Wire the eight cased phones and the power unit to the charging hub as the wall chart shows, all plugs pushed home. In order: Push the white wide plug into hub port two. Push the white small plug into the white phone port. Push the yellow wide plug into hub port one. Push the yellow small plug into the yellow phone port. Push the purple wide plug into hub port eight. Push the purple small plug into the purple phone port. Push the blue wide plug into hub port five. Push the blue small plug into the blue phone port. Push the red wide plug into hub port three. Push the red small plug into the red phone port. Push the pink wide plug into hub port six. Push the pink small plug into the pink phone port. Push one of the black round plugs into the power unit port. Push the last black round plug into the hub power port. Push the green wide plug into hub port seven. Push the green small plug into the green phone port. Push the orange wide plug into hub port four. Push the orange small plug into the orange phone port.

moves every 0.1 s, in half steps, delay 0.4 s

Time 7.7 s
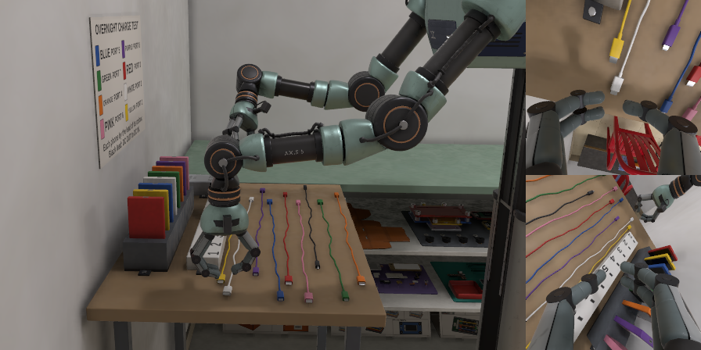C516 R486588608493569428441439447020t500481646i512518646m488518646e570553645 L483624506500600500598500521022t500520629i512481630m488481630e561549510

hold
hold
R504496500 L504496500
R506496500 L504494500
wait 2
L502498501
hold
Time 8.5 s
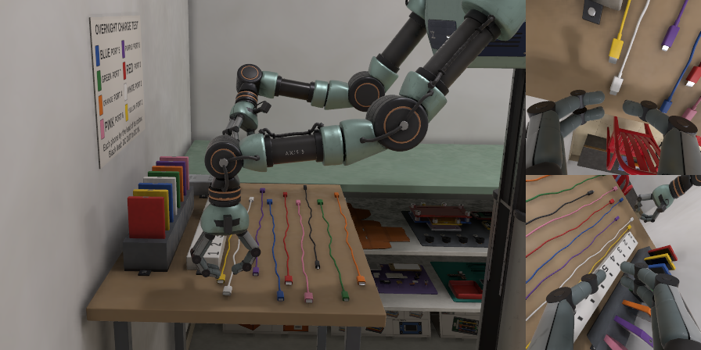C516 R486588608493569428441439447020t500481646i512518646m488518646e570553645 L483624506500600500598500521022t500520629i512481630m488481630e562549511

L504504501
L505516504500498500500
L505528504500494500500
L505538504501494503500
L505540504501496503500
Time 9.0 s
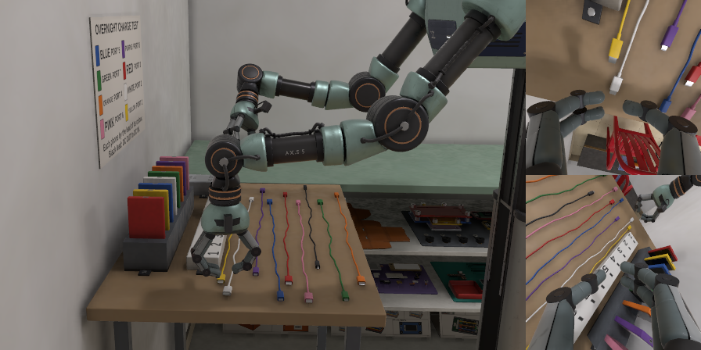C516 R486588608493569428441439447020t500481646i512518646m488518646e570553645 L484623506500600500598500521022t500520629i512481630m488481630e562549510

L503532503
L502518501500498500500
L504512500
L504506500
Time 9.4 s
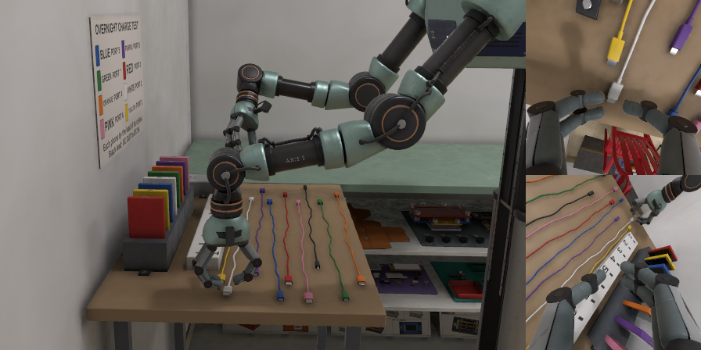C516 R486588608493569428441439447020t500481646i512518646m488518646e570553645 L484631507500600500597500525022t500520629i512481631m488481631e561548511

L504502501
hold
hold
Lm500499501
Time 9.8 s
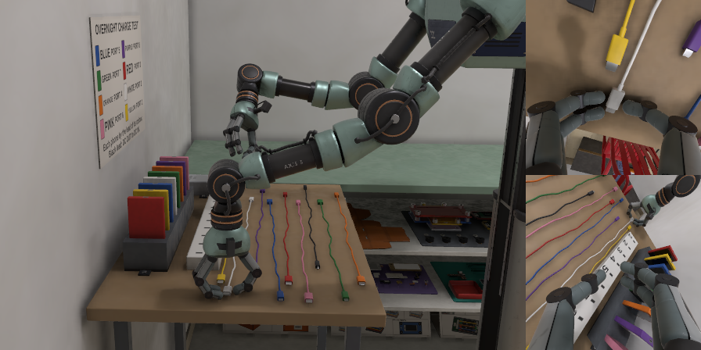C516 R486588608493569428441439447020t500481646i512518646m488518646e570553645 L484635508500600501597500526022t500520629i512482630m488482630e558546512

Lt500500501i500499501
L504500500
hold
L504500500m500498501
Lt500495500i500504500m500504500
L504498500i500505500
Lm500505500
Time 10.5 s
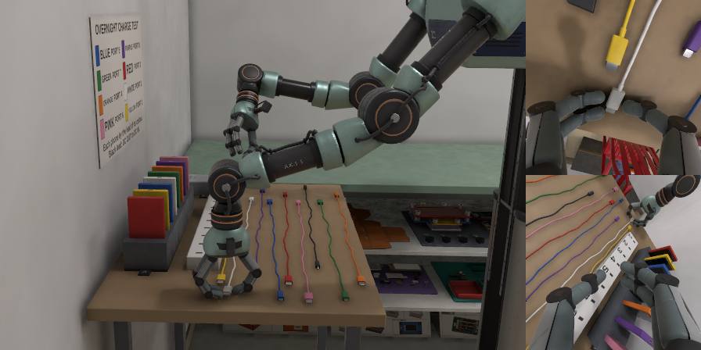C516 R487588608493569428441439447020t500481646i512518646m488518646e570553645 L484635508500600500597500526021t500520629i512481630m488482630e558546512

Lt500497500i500505500m500505500
L504500500t500502500i500505500m500500501
Lt500501500i500500499
Lt500498498i500501499m500502499
Lt500493496i500503497m500505497
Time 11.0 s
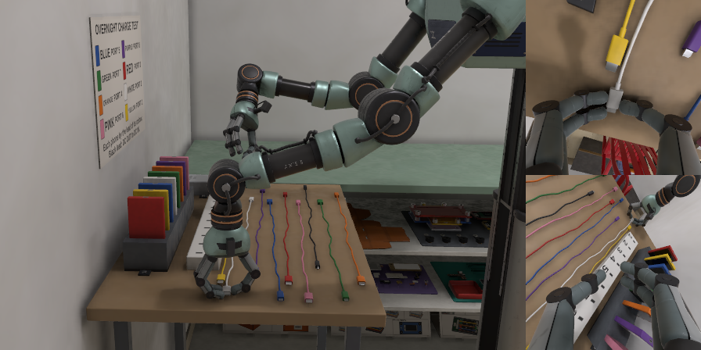C516 R486588608493569428441439447020t500481646i512518646m488518646e570553645 L484635508500600501597500526013t500516629i512486630m488485630e558546512

L504498500t500491495i500506497m500507497
Lt500493496
Lt500492497i500507498
L502498501m500506498
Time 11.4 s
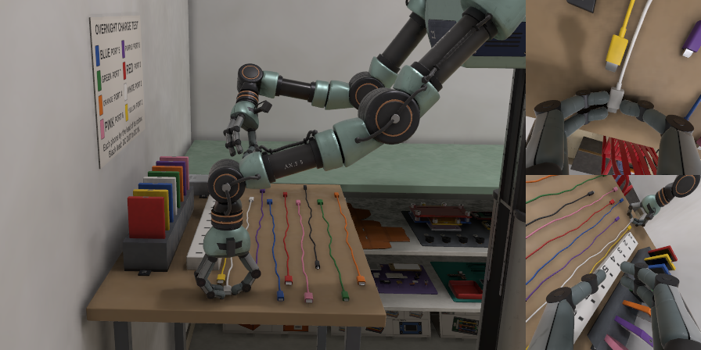C516 R487588608493569428441439447020t500481646i512518646m488518646e570553645 L484635508500600500597500526012t500516629i512487630m488486630e558546512

Lt500492496i500507497
hold
hold
R498498495 L504494500
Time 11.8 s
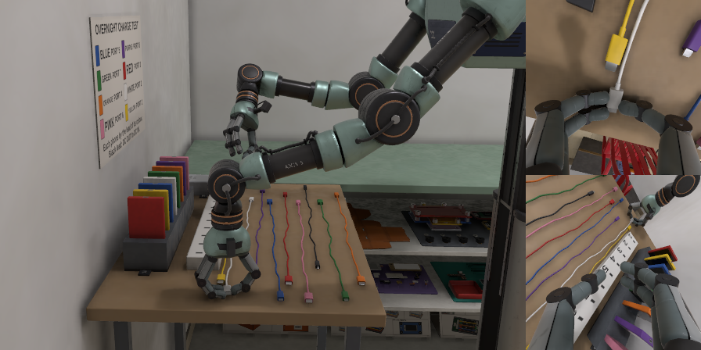C516 R486588608493569428441439447020t500481646i512518646m488518646e570553645 L484635508500600501597500526010t500515629i512487630m488488630e558546512

R493500491 L504488501
R491500486 L502478505
R490500481 L502468516
R488498480 L503454531
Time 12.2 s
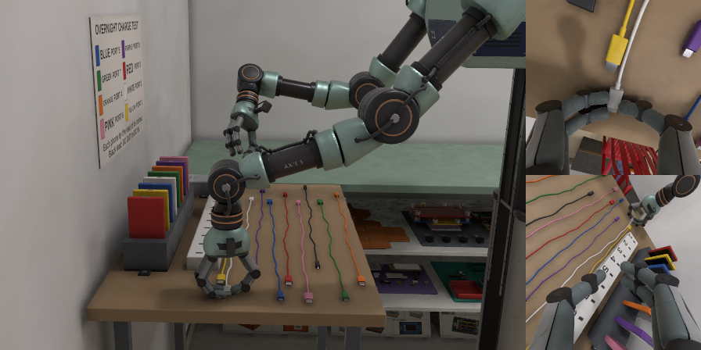C516 R487588608493569428441439447020t500481646i512518646m488518646e570553645 L484635508500600500597500526010t500515629i512487630m488488630e558546512

R486500480 L501442548
R486500480 L501444563506498500500
R486502480 L501448574513498499500
R488502482 L501458580523496496500
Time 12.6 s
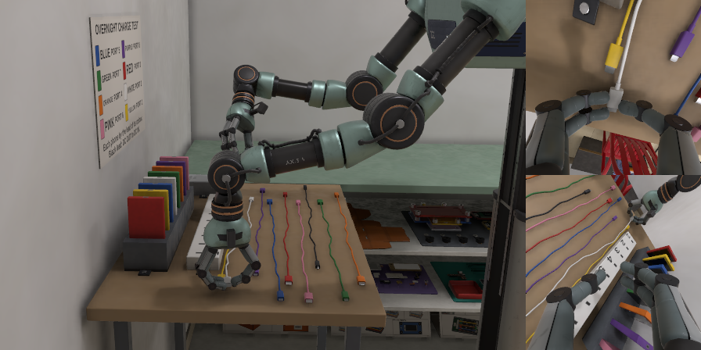C516 R484588604493569428441439447020t500481646i512518646m488518646e568552643 L484630510500600500597500526010t500515629i512487630m488488630e561548512

R486500480 L498462587532494495500
R487500478 L498464594536494495500
R486500480 L500466592536494495500
R486500480 L501468591534494494500
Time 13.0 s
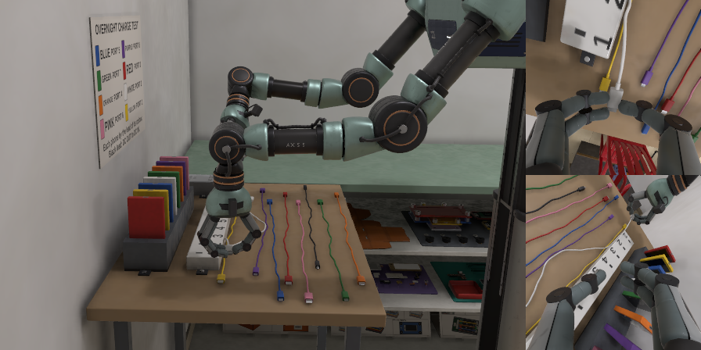C516 R480589600493569428441439447020t500481646i512518646m488518646e565550640 L484619524500600507596498527010t500515629i512487630m488488630e564551518

R488500480 L500466592536494495500
R488500480500500500500 L500466592536494495500
R486502480 L500468592536492495500
R486500480 L499468590534492494500
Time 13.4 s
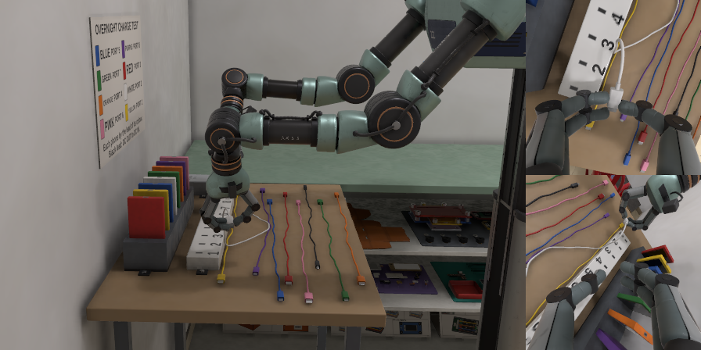C516 R477590596493569428441439447020t500481646i512518646m488518646e561547637 L484612545503594533595487530010t500515629i512487630m488488630e562549522

R488500480 L500468588534494496500
R491500486 L502474572529496498500
R494500489 L503482553522496498500
L502488527
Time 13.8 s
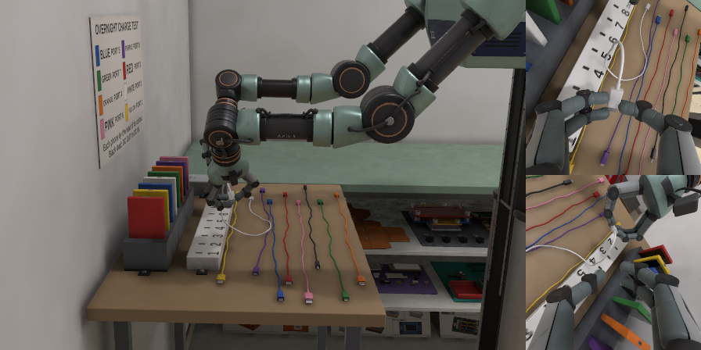C516 R473591591494569428441439447020t500481646i512518646m488518646e557543634 L483605566505582557592474529010t500515629i512487630m488488630e560548526

L502494507504498500500
hold
L503498499500500500500
L504498500
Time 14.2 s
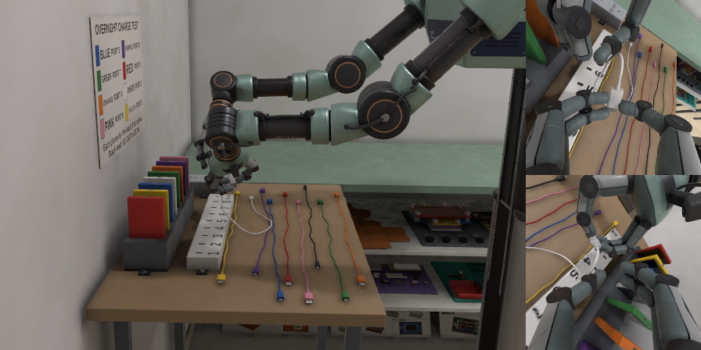C516 R471591588493569428441439447020t500481646i512518646m488518646e554540633 L483600580505570571590467527010t500515629i512487630m488488630e559546529

hold
hold
hold
hold
R512498496499496497500
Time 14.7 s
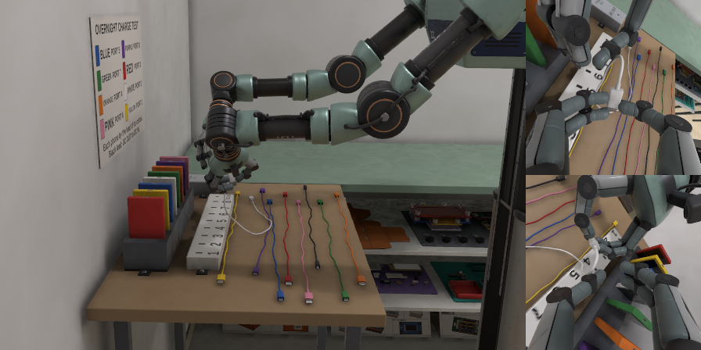C516 R471591588493569428441439447020t500481646i512518646m488518646e554540632 L483600580505570571590466527010t500515629i512487630m488488630e559546530

R524502494497492492500
R533506492494488489500
R538508491494486489500
R531506493495490492500
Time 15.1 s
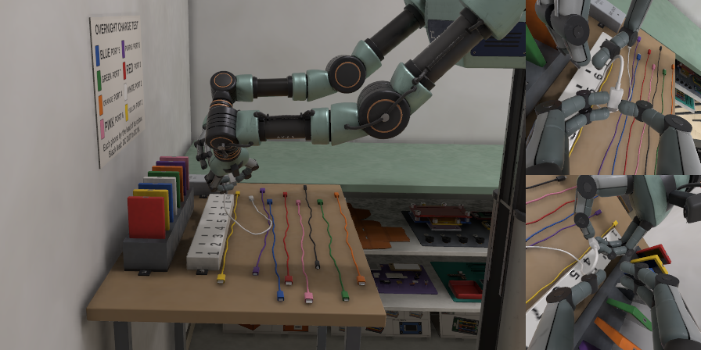C516 R471591588493569428441439447020t500481646i512518646m488518646e554540632 L483600581505570571590466527010t500515629i512487630m488488630e559546530

R522506493498494495500t500505500i500497500m500497500
R513504494i500496500m500496500
R509504493t500505500i500496500m500496500
Rt500505500i500496500m500496500
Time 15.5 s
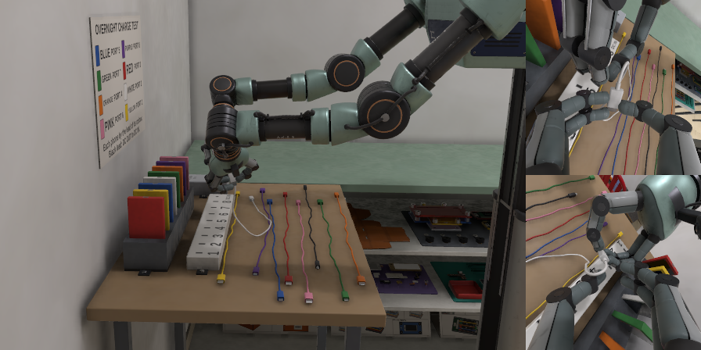C516 R477593586504567425441441444020t500481646i512518646m488518646e553539633 L483600580505570571590466527010t500515629i512487630m488488630e559546530

R505500498t500505500i500496500m500496500
R505500498t500505500i500496500m500496500
Rt500503500i500496500m500496500
Rt500499500i500498500m500496500
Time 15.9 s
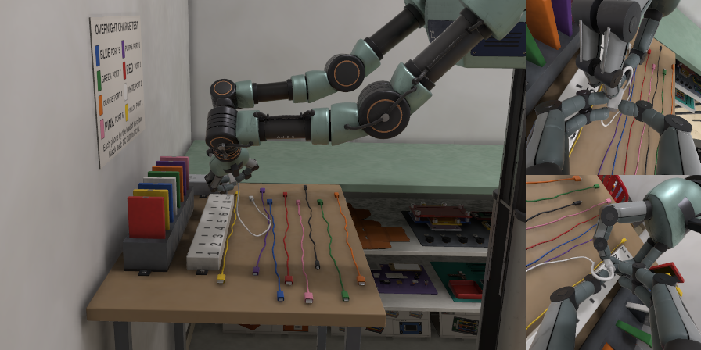C516 R479594585508566425441442444012t500486646i512514646m488514646e553539632 L483600580505570571590466527010t500515629i512487630m488488630e559546530

R505498498i500501500m500496500
Rm500495500
R505500498
Rm500496501
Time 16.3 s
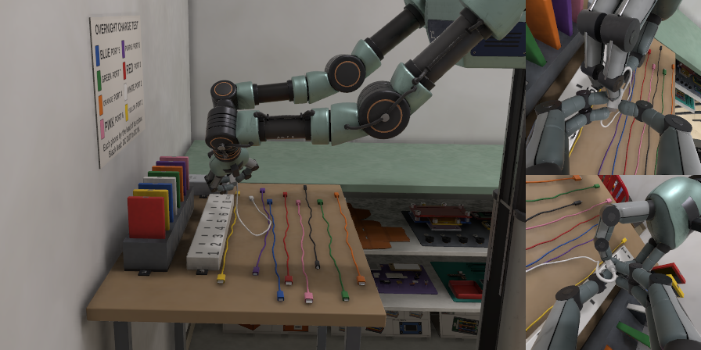C516 R480595585508566425441442443003t500490646i512511647m488510646e554539632 L483600580505570571590466527010t500515629i512487630m488488630e559546529

Rm500496501
Rt500506497i500495498m500497498
R505500498t500519491i500486494m500488493
Rt500528484i500478490m500481488
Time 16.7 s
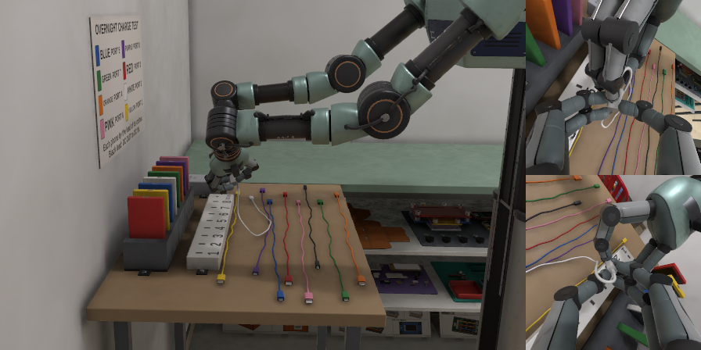C516 R480595584507566425441442444003t500489646i512512647m488505646e554539632 L483600580505570571590466527010t500515629i512487630m488488630e559546530

R505498498t500525485
R503498497t500521487i500481491m500487492
Rt500521487i500480490m500487492
Rt500524485i500478489m500485491
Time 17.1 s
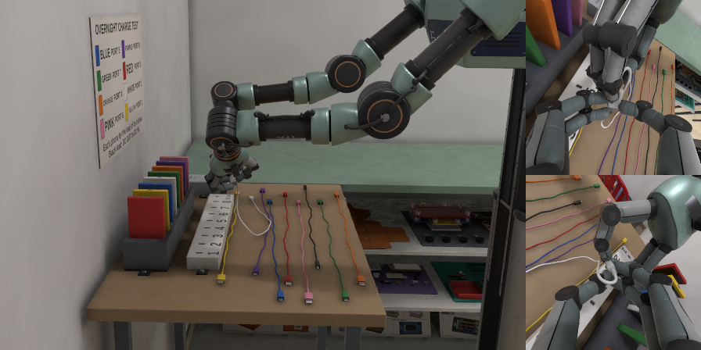C516 R480595584508566425441442443000t500493644i512510646m488500645e554539632 L483600580505570571590466527010t500515629i512487630m488488630e559546530

Rt500526483i500475488m500483489
hold
Rm500483489
Lt500494496i500506497m500504498
Lt500498499i500502499m500501499
Lt500501500i500499500m500499500
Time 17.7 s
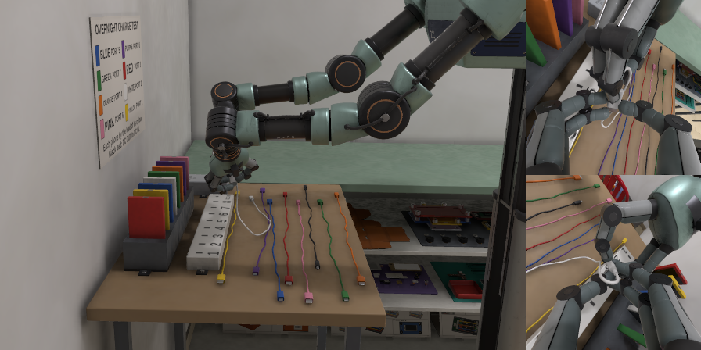C516 R480596584508566425441442444000t500494644i512511646m488497644e554539631 L483600580505570571590466527010t500515629i512487630m488488630e559546529

Lt500502500i500498500m500498500
Lt500504500i500497500m500497500
Rt500524485i500477489m500485491 Lt500505500i500496500m500496500
Rt500518489i500481491m500489493 Lt500503500i500496500m500496500
Rt500513493i500486494m500493496
Rt500510495i500488495m500495498 Li500499500m500499500
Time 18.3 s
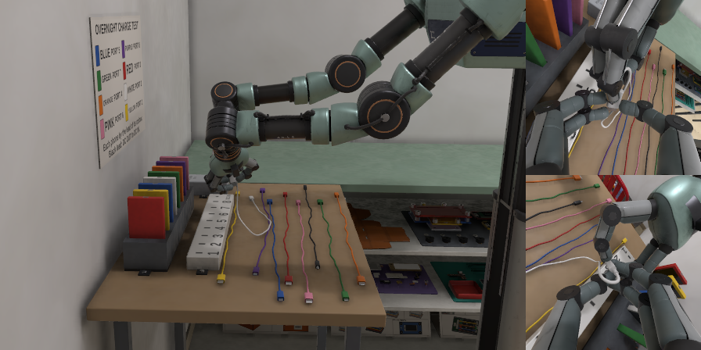C516 R480595584508566425441442444000t500495643i512511646m488497644e554539631 L483600580505570571590466527013t500516629i512486630m488486630e559546529

Rt500511495
hold
hold
hold
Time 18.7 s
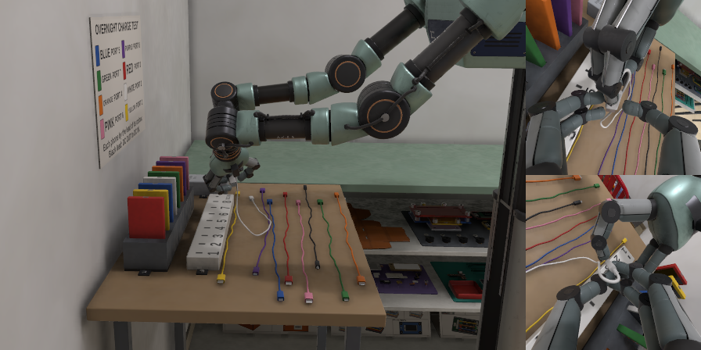C516 R480596584508566425441442444000t500494643i512511647m488498644e554539631 L483600581505570571590466527021t500520629i512482630m488482630e559546530

hold
L503498499
L505500491i500499501
L507502481
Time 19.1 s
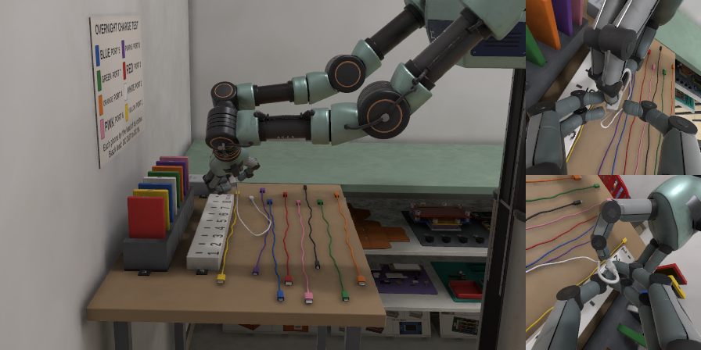C516 R480595584507566425441442444000t500493644i512511647m488499645e554539631 L483600580505570571590466527021t500520629i512482630m488482630e559546530

L512506470m500499500
L514508465
L512506468
L511504478
L508502490
